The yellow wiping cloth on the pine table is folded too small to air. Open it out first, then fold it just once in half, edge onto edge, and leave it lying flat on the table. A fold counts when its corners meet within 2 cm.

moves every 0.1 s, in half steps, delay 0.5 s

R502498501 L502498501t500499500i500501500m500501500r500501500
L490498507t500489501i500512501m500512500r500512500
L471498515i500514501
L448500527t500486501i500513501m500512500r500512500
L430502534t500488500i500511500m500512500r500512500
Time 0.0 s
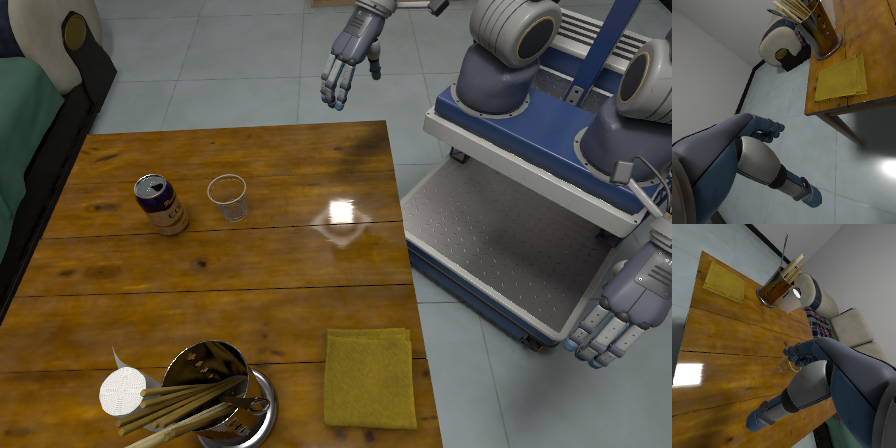C556 R506609389500600500435500424081t513490603i518589604m503590605r489590602e582513432 L576620295500600500566500575080t513510603i518411604m503411605r489410602e621515363

R501498503 L436508528500502500500t500488500i500511500m500512500r500512500e485506484
L461512517500504500500t500488500i500510500m500512500r500512500e506508468
L480508506499504502500t500489500i500512500m500512500r500512500e525508461
L485504504499506502500t500490500i500512500m500512500r500512500e523508464
L482504505499506502500t500490500i500507500m500508500r500508500e514508469
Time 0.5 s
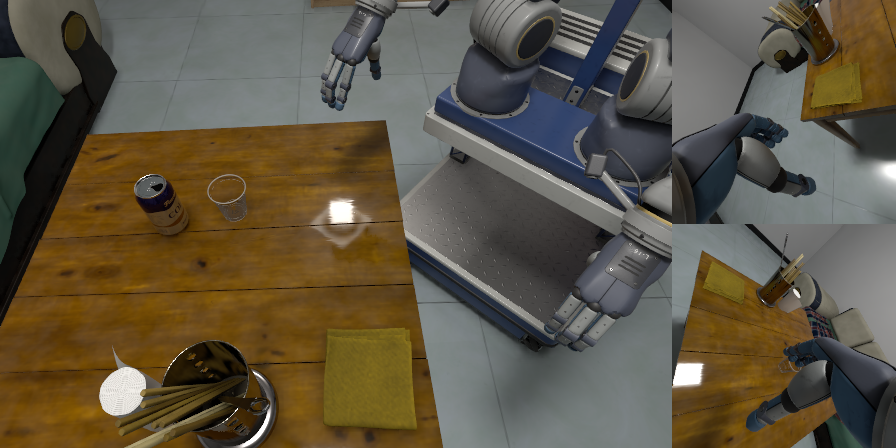C556 R506609389500600500435500424081t513490603i518589604m503590605r489590602e582513432 L568620299500600500566500575060t513498605i518426606m503423605r489423602e619516364

L482508505499506502500t500497500i500505500m500506500r500505500e509508471
L483508503499506502500t500496500r500503500
L477516503498514504500t500497499i500504499m500502499
L469526501497526507500t500499500i500501500m500501500
L464534497496532509500t500496499i500503499m500502499
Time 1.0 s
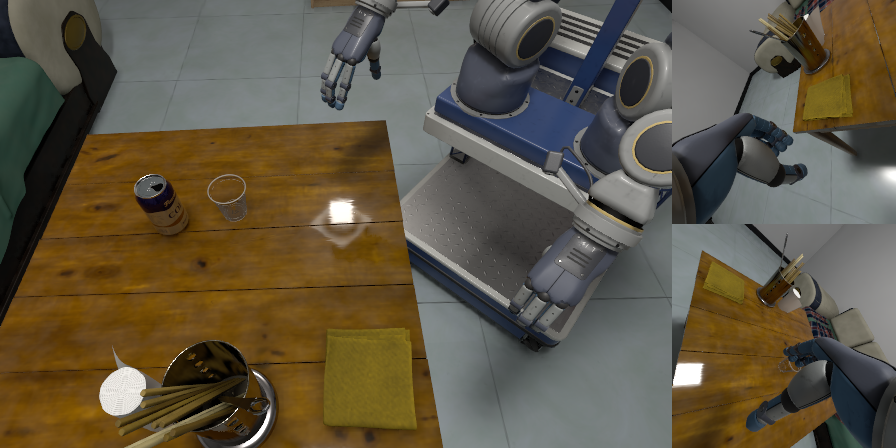C556 R506609389500600500435500424081t513490603i518589604m503590605r489590602e582513432 L559623302500600500569500573026t513481605i518443606m503442606r489442602e620517356

L462538496496534509500t501490497i500505498m500503499
L462544496496534509500t500499500i500499500m499500500
L464546492496534509500m500499501
L466546493496534509500
L468544494496532509500
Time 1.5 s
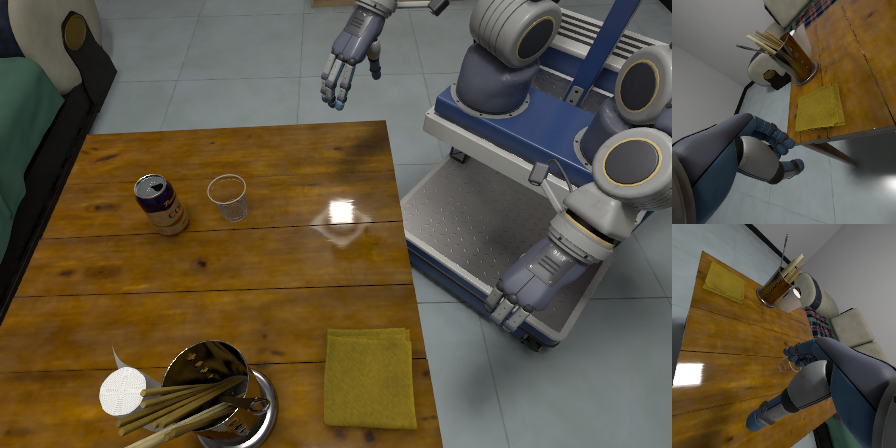C556 R506609389500600500435500424081t513490603i518589604m503590605r489590602e582513432 L551629302495600498580505560017t513476604i518447605m503446605r490446602e627525338

L469542495497532507500
L469540497497534507500
L463548499497530507500
L456560500497524505500
L458556500497518505500
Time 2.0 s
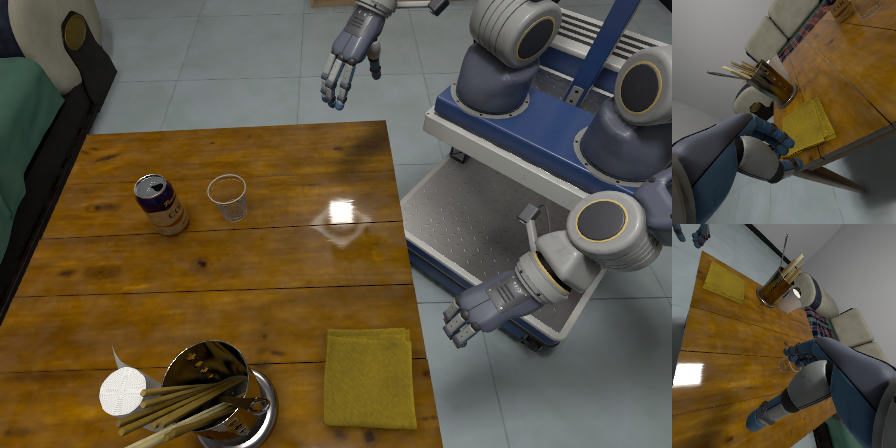C556 R506609389500600500435500424081t513490603i518589604m503590605r489590602e582513432 L542640300487599497593513535015t513474604i518446605m503446605r490446602e631540318

L468544503498514504500
L481526502499508502500
hold
hold
hold
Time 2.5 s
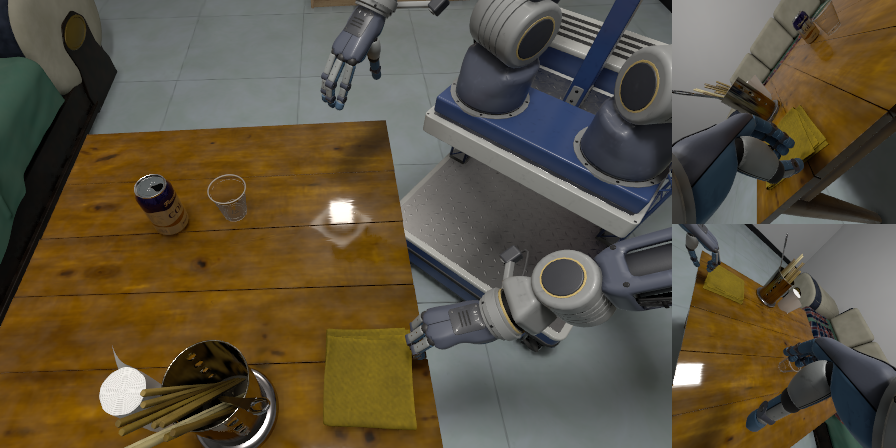C556 R506609389500600500435500424081t513490603i518589604m503590605r489590602e582513432 L530655299481598499598520508016t513475604i518446605m503446606r490446602e628563302

hold
hold
L502496501
hold
L501496503
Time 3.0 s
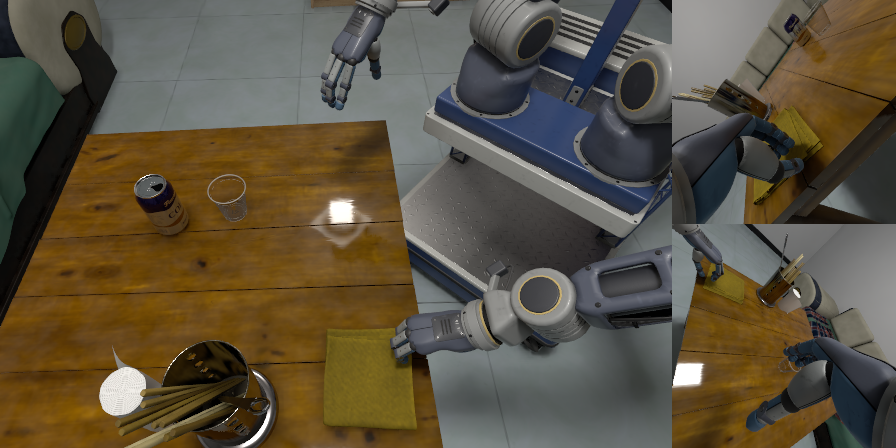C556 R506609389500600500435500424081t513490603i518589604m503590605r489590602e582513432 L528659299480598499598520504016t513475604i518446605m503446606r490446602e626567300

hold
hold
L500498500
L500500500
L500506500501500503500
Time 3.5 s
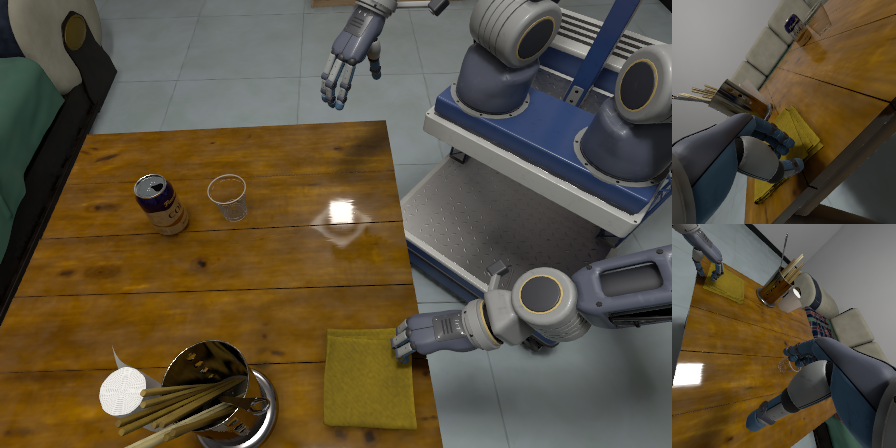C556 R506609389500600500435500424081t513490603i518589604m503590605r489590602e582513432 L528659299480598499598520504016t513475604i518446605m503446606r490446602e626567300

L499508502
L500508500
L499508502
L501508503
L501506503
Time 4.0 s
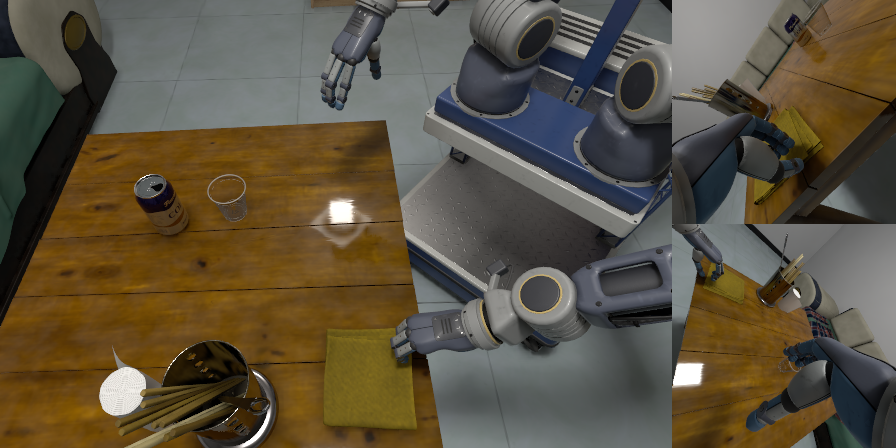C556 R506609389500600500435500424081t513490603i518589604m503590605r489590602e582513432 L528659299480598499598520504016t513475604i518446605m503446606r490446602e626567300

L502506501
L500508500
L500508500
L499508502
L502508501
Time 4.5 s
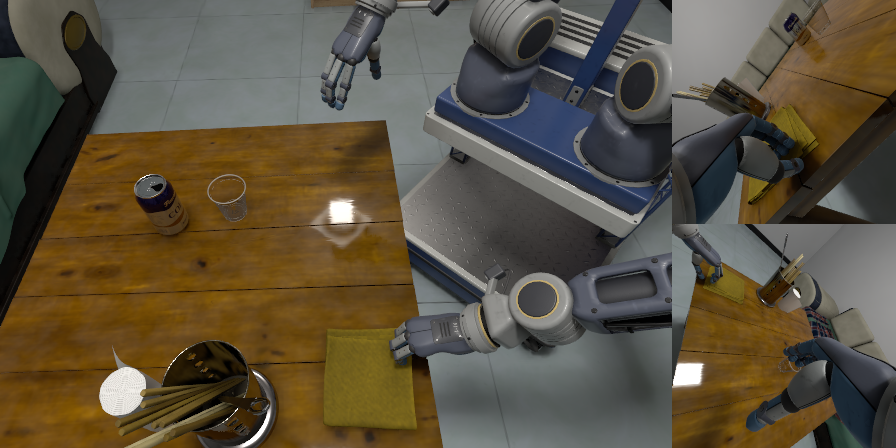C556 R506609389500600500435500424081t513490603i518589604m503590605r489590602e582513432 L527662299479598499598521504016t513475604i518446605m503446606r490446602e626571299

L502498501
hold
hold
hold
hold
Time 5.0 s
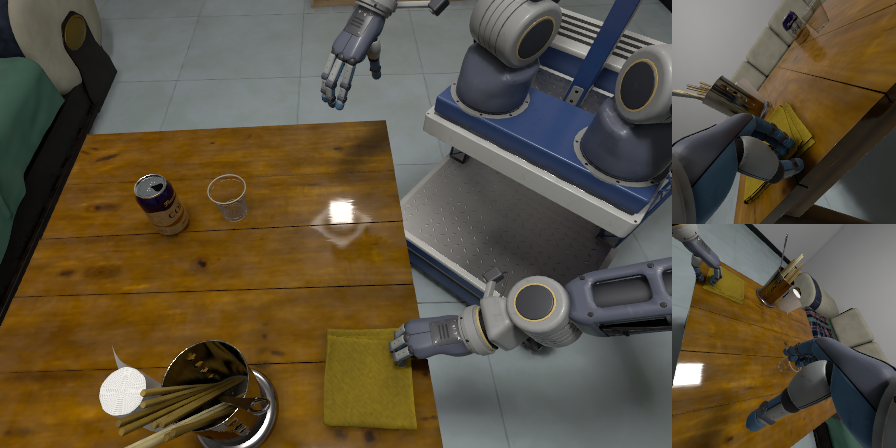C556 R506609389500600500435500424081t513490603i518589604m503590605r489590602e582513432 L527663299479598499598521504015t513475604i518446605m504447605r490446602e626572298

Lm500500499
Lt500495500i500505500m500505500r500505500
hold
Li500506500r500506500
Lt500496500i500506500m500506500r500506500
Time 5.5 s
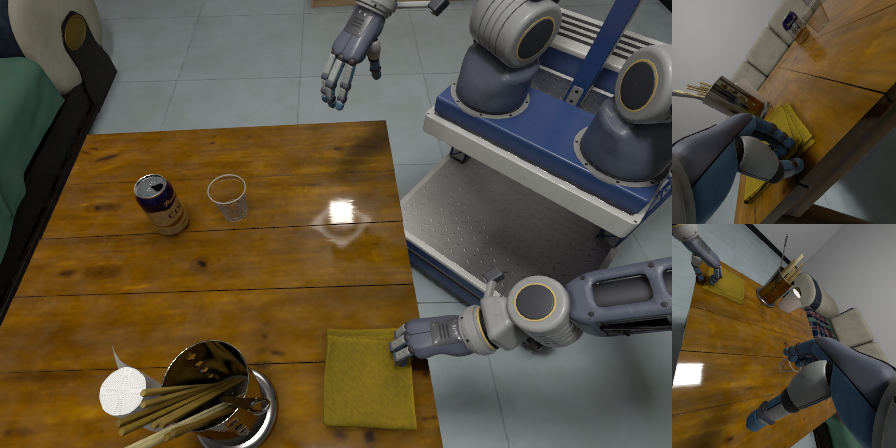C556 R506609389500600500435500424081t513490603i518589604m503590605r489590602e582513432 L527663299479598499598521504016t513475604i518446605m504446605r490446602e626572298

Lt500496500i500506500m500506500r500506500
Lt500496500i500507499m500506499r500506500
Lt500496500i500507499m500506499r500506500
Lt500496500i500507498m500506499r500506500
Lt500494500m500506500
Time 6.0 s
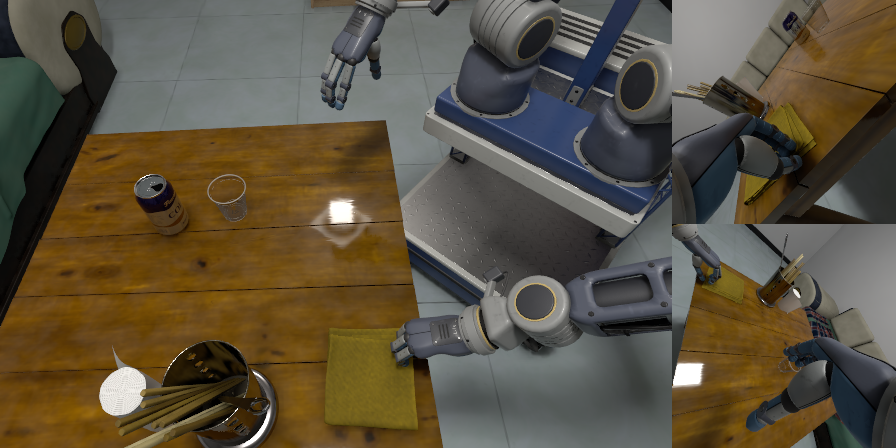C556 R506609389500600500435500424081t513490603i518589604m503590605r489590602e582513432 L527663299479598499598521504007t513470604i518451606m504450606r489451602e626572298

Lt500493499m500506499r500503499
Lt501493498i499503499m500503499
Lt501487495i499507497m500505497
Lt502482493i498511496m501506496
Lt502482493
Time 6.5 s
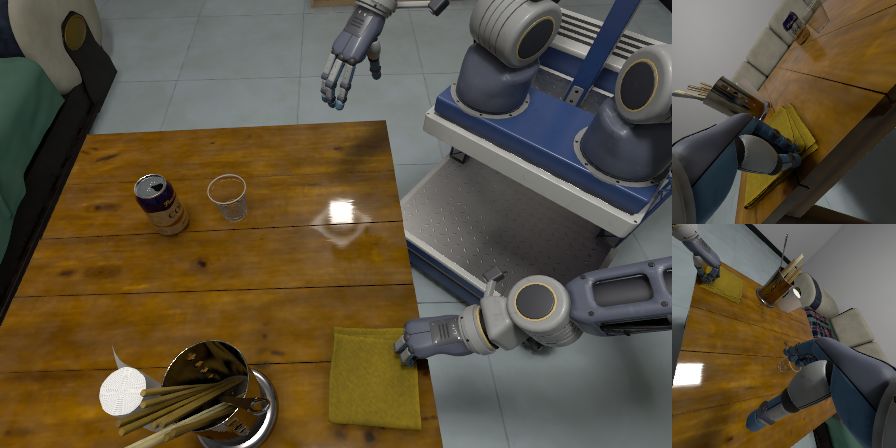C556 R506609389500600500435500424081t513490603i518589604m503590605r489590602e582513432 L527663299478598499598522504000t513468605i518457606m503456606r489460603e626572298

hold
hold
L502496501
L500484500
L496472498
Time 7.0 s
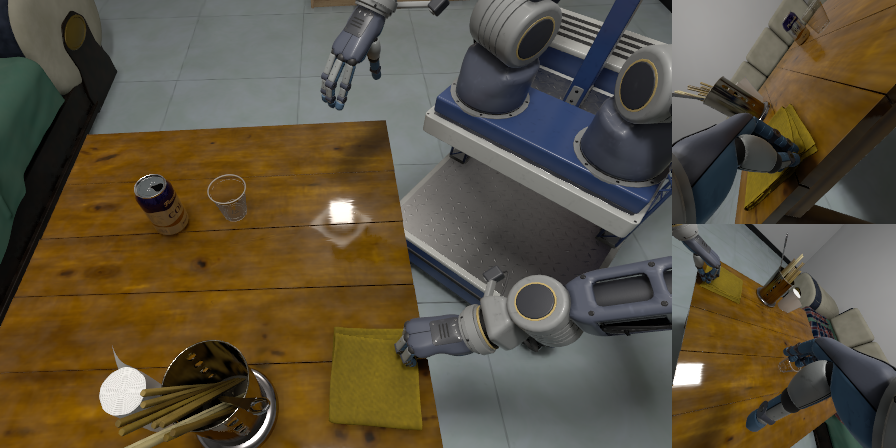C556 R506609389500600500435500424081t513490603i518589604m503590605r489590602e582513432 L527663299479598499598522504000t511466605i517458605m503458606r489462602e626572298

L494460495
L494460493
L497476497
hold
hold
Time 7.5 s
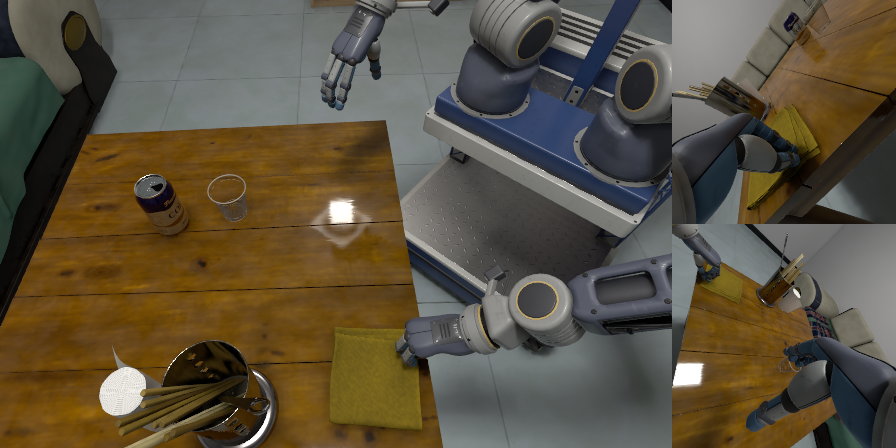C556 R506609389500600500435500424081t513490603i518589604m503590605r489590602e582513432 L527661299479598499598521504000t511466605i516458605m504458606r489462602e626571299

hold
hold
hold
hold
hold
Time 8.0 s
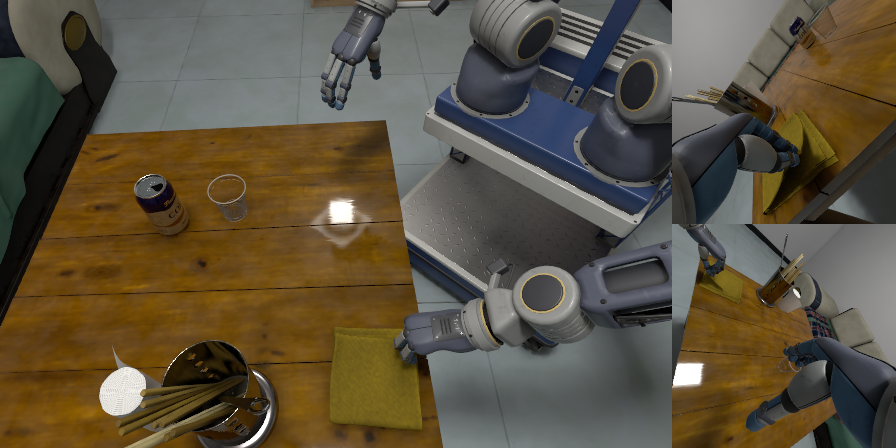C556 R506609389500600500435500424081t513490603i518589604m503590605r489590602e582513432 L526655298479598500598521504000t511466605i516458605m504458606r489462602e625565301

hold
hold
hold
hold
hold
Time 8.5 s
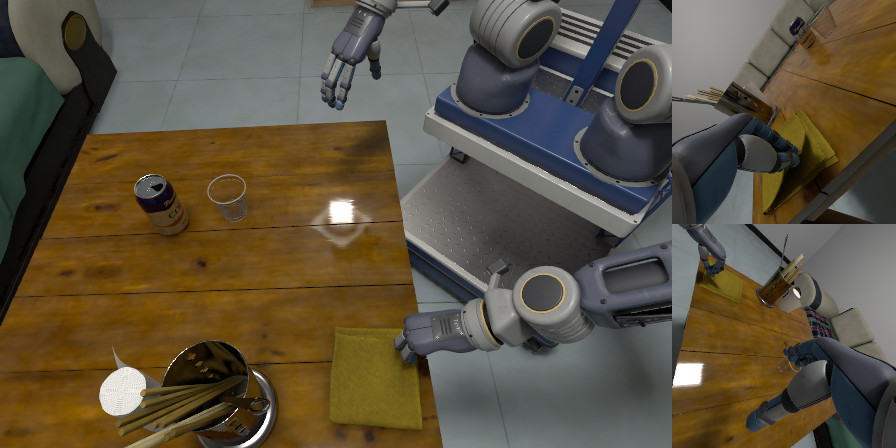C556 R506609389500600500435500424081t513490603i518589604m503590605r489590602e582513432 L526655298479598499598521504000t511466605i516458605m504458606r489462602e625565301

hold
hold
hold
hold
hold
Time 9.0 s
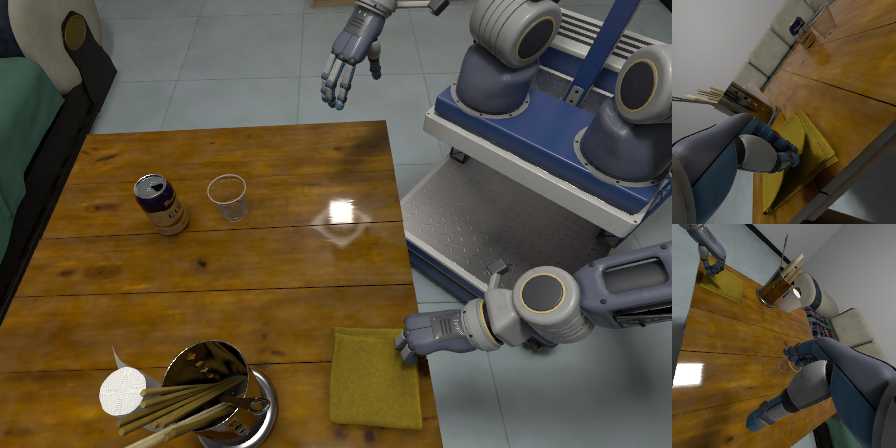C556 R506609389500600500435500424081t513490603i518589604m503590605r489590602e582513432 L526655298479598499598521504000t511466605i516458605m504458606r489462602e625565301

hold
hold
hold
hold
hold
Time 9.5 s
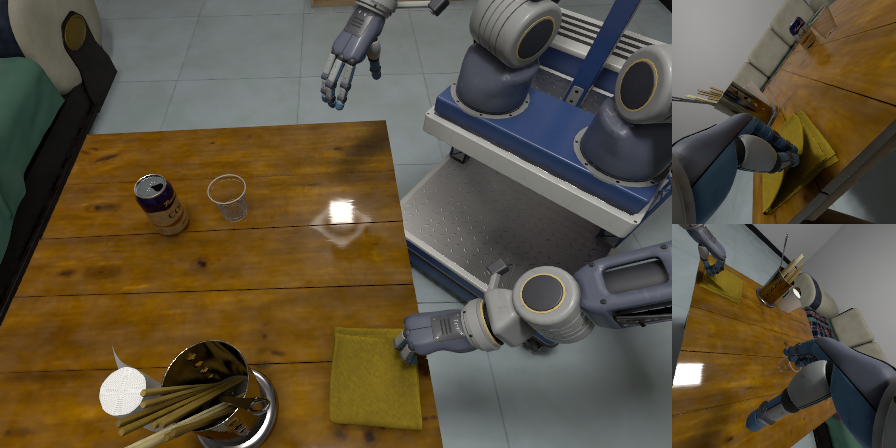C556 R506609389500600500435500424081t513490603i518589604m503590605r489590602e582513432 L526655298479598499598521504000t511466605i516458605m504458606r489462602e625565301

hold
hold
hold
hold
hold
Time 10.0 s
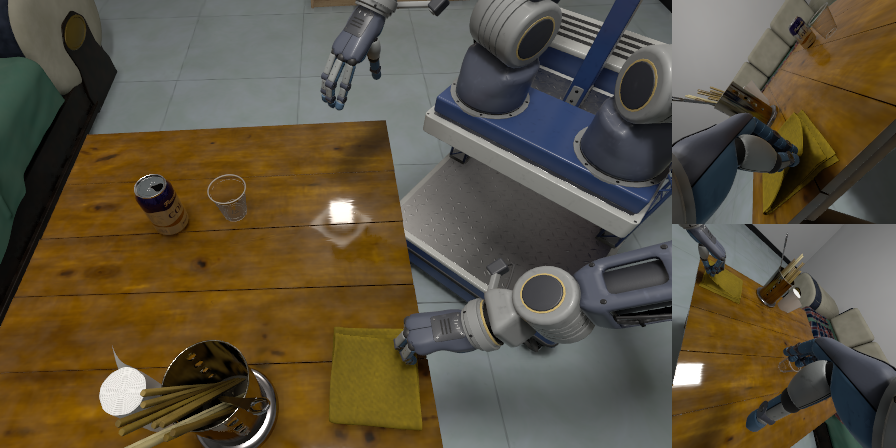C556 R506609389500600500435500424081t513490603i518589604m503590605r489590602e582513432 L526655298479598499598521504000t511466605i516458605m504458606r489462602e625565301

hold
hold
hold
hold
hold
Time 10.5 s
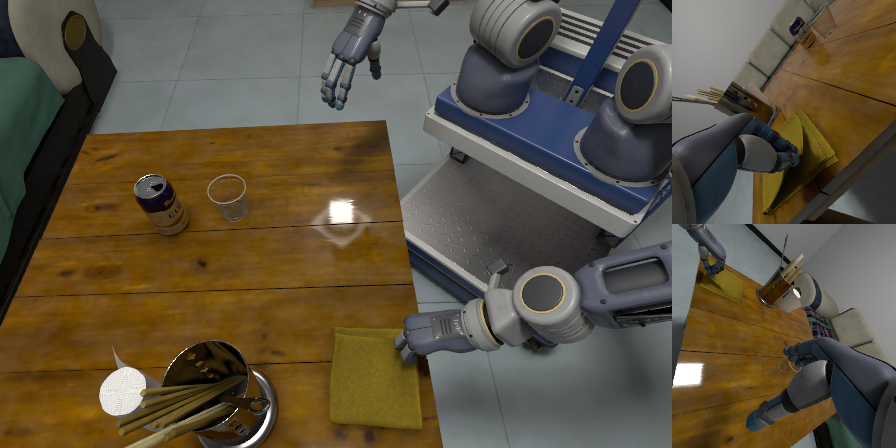C556 R506609389500600500435500424081t513490603i518589604m503590605r489590602e582513432 L526655298479598499598521504000t511466605i516458605m504458606r489462602e625565301

hold
hold
hold
hold
hold
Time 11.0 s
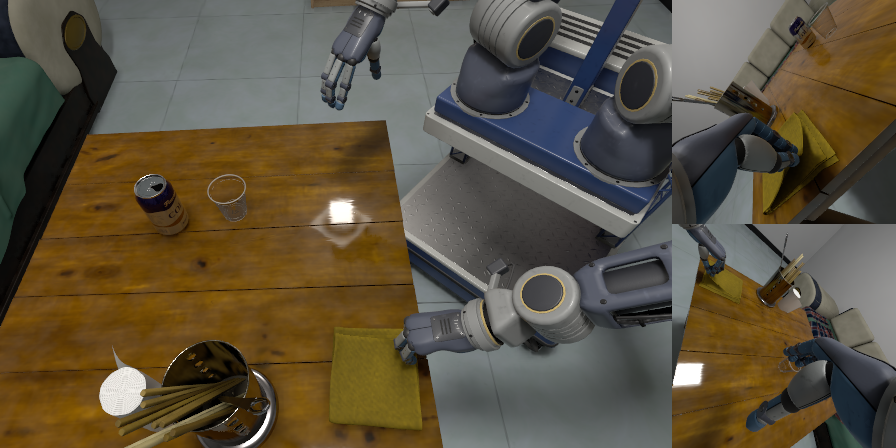C556 R506609389500600500435500424081t513490603i518589604m503590605r489590602e582513432 L526655298479598499598521504000t511466605i516458605m504458606r489462602e625565301

hold
hold
hold
hold
hold
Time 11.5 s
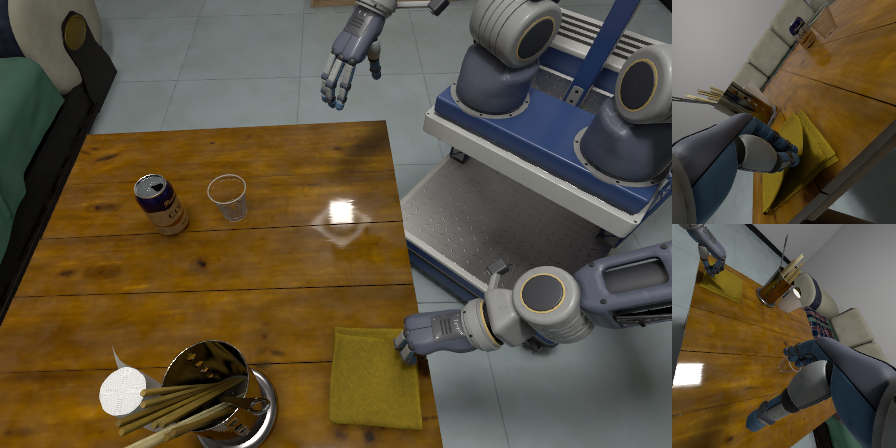C556 R506609389500600500435500424081t513490603i518589604m503590605r489590602e582513432 L526655298479598499598521504000t511466605i516458605m504458606r489462602e625565301

hold
hold
R499508488497502497500t500506501i500494501m500493500r500493500 L496488500500498500500
R497520472494502495500t500512501i500488501m500488500r500488500 L491476500
R496530461491504491500i500487501m500488500r500488500 L486464498500496500500
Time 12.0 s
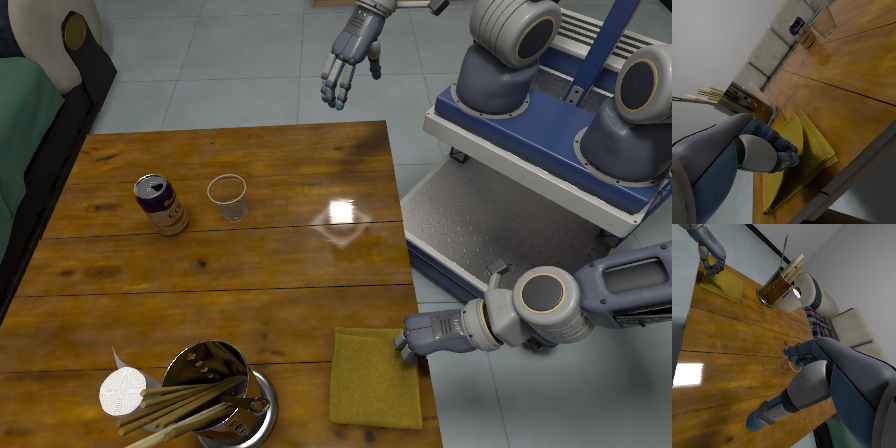C556 R506609389500600500435500424081t513490603i518589604m503590605r489590602e582513432 L526655298479598499598521504000t511465605i516458605m504458606r489462602e625565301

R494536451488504488500t500512500i500489500m500488500r500489500 L484458497500494500500
R492544441484506486500t500512500i500489500m500488500r500488500 L479450497500492500500
R492550432483506485500t500513500i500489500m500488500r500488500 L478442496500492500500
R490554425481506485500t500512500i500489500m500489500r500489500 L476432495500492500500
R489556422480508482500t500510499i500496499m500498499r500495500 L476424495500490500500
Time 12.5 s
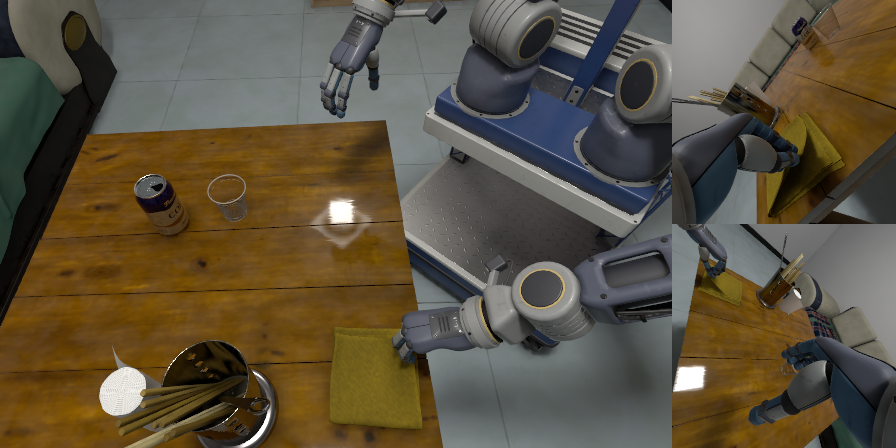C556 R506612385503600497434500425071t513497605i518580606m503581605r490581602e578513430 L525652298479598499598521506000t511466605i516458605m504458605r489462602e624563302

R489554422480508482500t500502500i500496500m500496500r500496500 L476418500500482500500
R490554425482508483500t500504499i500495499 L479414502500474500500
R491554428481506485500t501516496i500488498m500493499 L481410502498468499500
R492552430481506485500t500505500i500497500m500499500 L480408504498466499500
R491546439484506486500t500496501i500503501 L482412505500470500500
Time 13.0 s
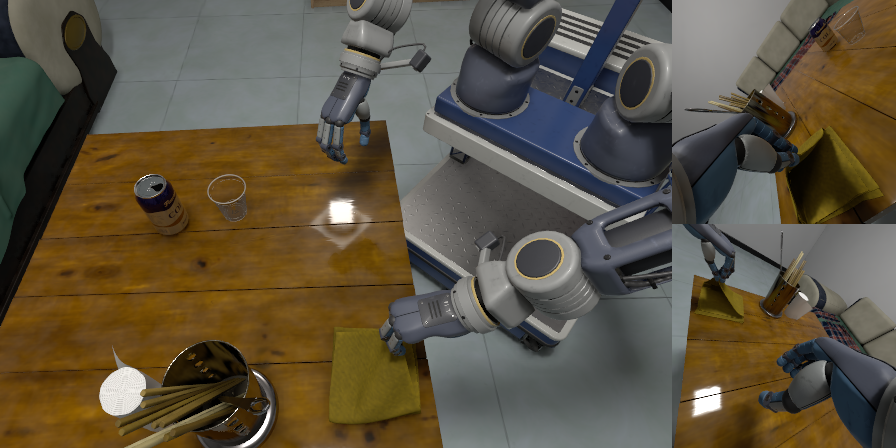C556 R504625367516597483430499428037t513515605i518564606m503564605r490565602e559515417 L519637296479598498597521513000t511465605i516458605m504458605r489462602e619550310

R495540445486506487500m500502501 L485420504499474502500
R496534452487506490500 L489432504499476502500
R495530458489504491500 L489438504500480500500
R495524467492502494500t500499500i500501500 L492450503498484499500
R497518477494502495500 L495462502498488499500
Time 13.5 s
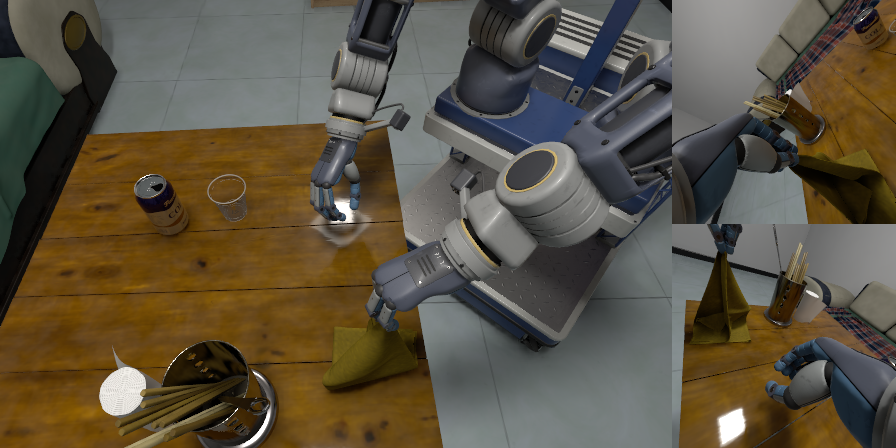C556 R502640347530589466426499433020t513526603i518556604m503560605r490562602e539526400 L513615296481598492591521537000t511465605i516458605m504458605r489462602e608530333

R500508487 L500476500500492500500
hold
hold
R502498501 L502500501498500499500
hold
